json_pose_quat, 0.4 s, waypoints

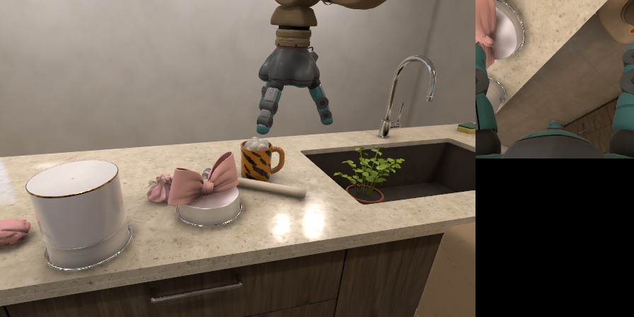R 333 -411 284, 1 -7 -100, -21 98 -7, 133, tips 0 -80 120, 70 40 120, -70 40 120. Camera 542 97 421, -20 -90 -39, -98 22 0
{"arm": {"position": [0.333, -0.411, 0.284], "rotation": [0.003, -0.104, 0.994, -0.034], "gripper": 0.133, "thumb": [0.000, -0.080, 0.120], "index": [0.070, 0.040, 0.120], "middle": [-0.070, 0.040, 0.120]}}

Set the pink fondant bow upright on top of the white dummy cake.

{"arm": {"position": [0.417, -0.527, 0.210], "rotation": [0.012, -0.190, 0.979, -0.065]}}
